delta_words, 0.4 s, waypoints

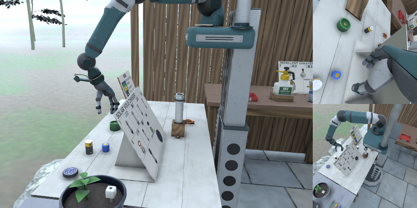R -222 372 1016, 4 93 -38, 64 27 72, 58, tips 15 10 124, 21 83 125, 4 84 125. Base. Camera 561, 0 31 95, 100 -1 0

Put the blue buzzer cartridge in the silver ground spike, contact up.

R left 8 down 127 near 15 tipaway 5 cw 5 tipright 3 open 1t500500500i500500500m500501500 B500500500
